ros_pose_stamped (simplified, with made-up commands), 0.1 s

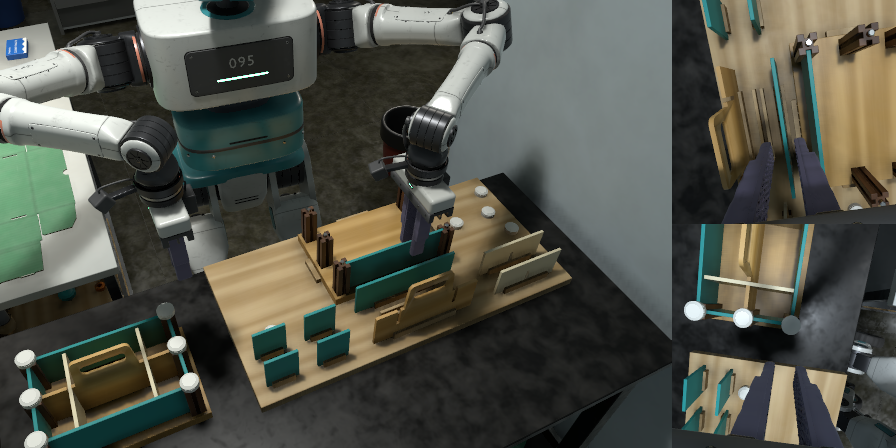R 444 -193 217, 0 0 -100, -100 -10 0, 22. L 492 218 179, 0 0 -100, -100 -9 0, 25. Base. Camera 1124 -184 986, -64 25 -72, 34 94 2
right_pose: {position: {x: 0.4444, y: -0.1933, z: 0.2168}, orientation: {x: -0.741, y: 0.672, z: 0.000, w: 0.001}}
right_gripper: {position: 0.0223}
left_pose: {position: {x: 0.4919, y: 0.2180, z: 0.1786}, orientation: {x: 0.738, y: -0.675, z: 0.002, w: 0.001}}
left_gripper: {position: 0.0252}
base: {forward: 0.0000, left: 0.0000, turn_left: 0.000}

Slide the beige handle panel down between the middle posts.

right_pose: {position: {x: 0.4445, y: -0.1933, z: 0.2168}, orientation: {x: -0.741, y: 0.672, z: 0.001, w: 0.001}}
left_pose: {position: {x: 0.5355, y: 0.2229, z: 0.1881}, orientation: {x: 0.738, y: -0.675, z: 0.002, w: -0.001}}
